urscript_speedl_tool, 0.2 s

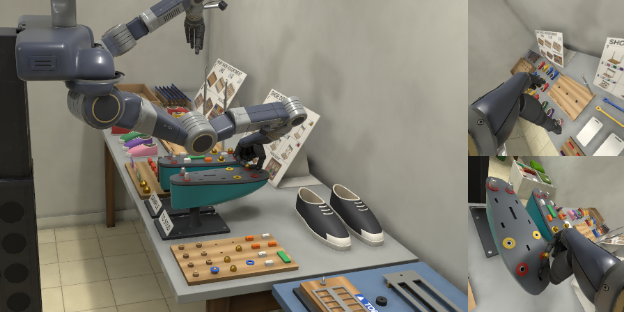R 76 599 1584, -5 100 3, -84 -5 55, 5, tips 18 32 107, 18 61 109, 7 43 74, -10 40 66, -22 39 59. L -115 325 2090, 0 100 0, -1 0 -100, 96, tips 15 12 123, 21 -106 124, 4 -106 125, -13 -107 122, -28 -104 102. Base. Camera 753, 2 33 94, 100 -6 0

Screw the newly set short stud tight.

speedl(in_tool([0.001, -0.002, 0.001, 0.02, -0.04, 0.16]), a=5) # right
rq_move(243) # right
set_thumb([0.002, -0.007, -0.005]) # right
set_index([0.000, 0.000, -0.008]) # right
set_middle([0.000, 0.000, 0.000]) # right
set_ring([0.000, 0.000, 0.000]) # right
set_little([0.000, 0.000, 0.000]) # right
speedl(in_tool([0.000, 0.000, 0.000, 0.00, 0.00, 0.00]), a=5) # left
rq_move(0) # left
set_thumb([0.000, 0.000, 0.000]) # left
set_index([0.000, 0.000, 0.000]) # left
set_middle([0.000, 0.000, 0.000]) # left
set_ring([0.000, 0.000, 0.000]) # left
set_little([0.000, 0.000, 0.000]) # left
set_base([0.000, 0.000, 0.00])
